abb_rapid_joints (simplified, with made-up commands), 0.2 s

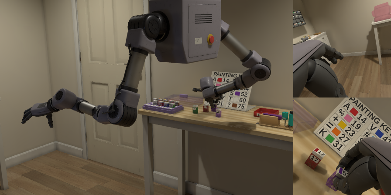R joints -48 29 117 -36 -77 110, 181 -513 61, 7 -29 -95, 21 -93 30, 14, tips 15 34 124, 22 63 125, 5 62 124, -11 40 62, -27 38 56. L joints -5 23 99 -10 -40 62, 532 435 123, 49 -8 -87, -72 -60 -34, 96, tips 15 12 123, 26 -105 124, 5 -106 125, -16 -106 122, -40 -102 103. Torso joints 681. Base. Camera -896 1216 572, 67 -71 -22, -73 -68 -3
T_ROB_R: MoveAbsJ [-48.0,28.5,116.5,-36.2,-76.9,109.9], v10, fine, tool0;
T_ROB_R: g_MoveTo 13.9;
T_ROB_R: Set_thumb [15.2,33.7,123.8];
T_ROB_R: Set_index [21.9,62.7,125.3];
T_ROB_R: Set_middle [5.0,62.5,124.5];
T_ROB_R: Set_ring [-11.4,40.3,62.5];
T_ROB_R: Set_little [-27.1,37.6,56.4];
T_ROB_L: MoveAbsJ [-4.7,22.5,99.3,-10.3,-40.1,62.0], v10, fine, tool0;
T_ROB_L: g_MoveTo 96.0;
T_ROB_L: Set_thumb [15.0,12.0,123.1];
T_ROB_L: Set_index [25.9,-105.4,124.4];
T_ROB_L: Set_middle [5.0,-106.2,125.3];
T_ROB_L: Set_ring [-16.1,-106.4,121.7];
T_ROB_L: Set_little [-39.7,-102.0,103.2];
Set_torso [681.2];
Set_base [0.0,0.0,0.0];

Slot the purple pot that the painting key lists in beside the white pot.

T_ROB_R: MoveAbsJ [-50.0,33.4,123.7,-32.6,-83.3,109.6], v200, fine, tool0;
T_ROB_R: g_MoveTo 0.0;
T_ROB_R: Set_thumb [16.9,49.0,118.6];
T_ROB_R: Set_index [20.9,54.6,123.0];
T_ROB_R: Set_middle [5.0,55.5,122.6];
T_ROB_R: Set_ring [-11.4,40.3,59.7];
T_ROB_R: Set_little [-27.1,37.6,54.4];
T_ROB_L: MoveAbsJ [-4.7,22.6,99.3,-10.2,-40.1,62.0], v10, fine, tool0;
Set_base [-0.2,0.0,0.0];
